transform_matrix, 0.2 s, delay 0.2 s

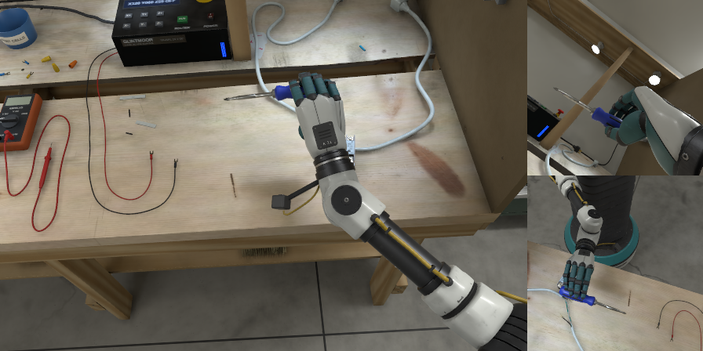R 625 -365 174, 78 -57 -26, 27 -6 96, 21, tips 15 26 125, 21 62 126, 3 63 125, -12 61 122, -27 58 109. Camera 275 58 770, 40 -36 -85, -73 -68 -6
matrix: 0.562 0.273 0.781 0.625 0.820 -0.061 -0.569 -0.365 -0.108 0.960 -0.258 0.174; gripper: 0.021; thumb: 0.015 0.026 0.125; index: 0.021 0.062 0.126; middle: 0.003 0.063 0.125; ring: -0.012 0.061 0.122; little: -0.027 0.058 0.109

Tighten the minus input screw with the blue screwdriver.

matrix: 0.325 0.364 0.873 0.581 0.735 0.483 -0.476 -0.372 -0.595 0.796 -0.111 0.204; gripper: 0.007; thumb: 0.015 0.052 0.116; index: 0.021 0.048 0.121; middle: 0.004 0.058 0.123; ring: -0.012 0.056 0.120
